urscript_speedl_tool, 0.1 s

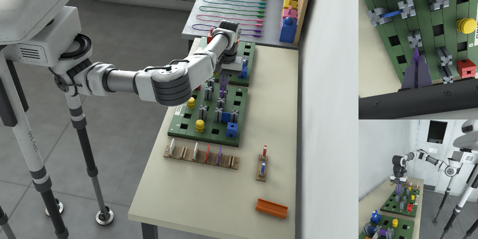R 158 875 1103, 0 100 0, -97 0 23, 3. Base. Camera 1807, 0 69 73, 100 0 0

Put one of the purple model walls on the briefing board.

speedl(in_tool([-0.005, 0.001, 0.028, 0.00, 0.00, 0.00]), a=5)
rq_move(255)
set_base([0.000, 0.000, 0.00])
